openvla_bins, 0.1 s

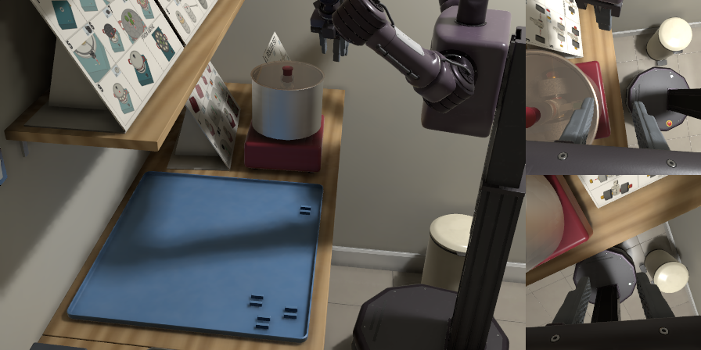R 241 -374 1988, -1 85 52, 48 -46 75, 52. L 201 -355 1816, 13 61 78, 93 19 -30, 44. Base. Camera 1008, 1 -85 -52

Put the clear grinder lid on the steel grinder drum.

done
